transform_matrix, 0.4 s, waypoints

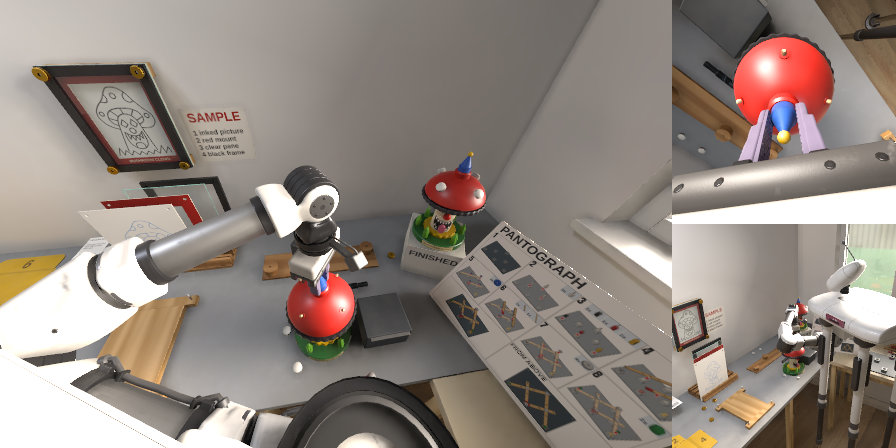R 490 140 1007, 0 -1 -100, -100 10 0, 28. Base. Head 18 43. Camera 249 26 1416, 70 23 -68, 31 -95 0
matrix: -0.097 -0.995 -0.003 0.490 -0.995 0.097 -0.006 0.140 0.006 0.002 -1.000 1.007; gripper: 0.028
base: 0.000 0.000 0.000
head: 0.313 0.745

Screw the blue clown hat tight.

matrix: -0.831 -0.556 -0.011 0.489 -0.556 0.831 -0.001 0.140 0.010 0.005 -1.000 1.007; gripper: 0.000
